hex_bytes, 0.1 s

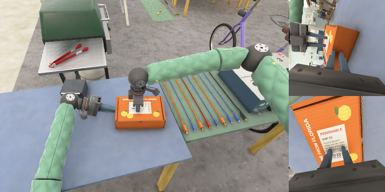R -2 671 521, 0 100 3, 5 3 -100, 30. L -129 695 515, 94 34 5, -34 94 -2, 13. Base. Camera 759, 4 75 66, 100 -5 0

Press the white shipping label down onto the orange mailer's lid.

7AB803801800800800BA4800800800800800800E1B800800800
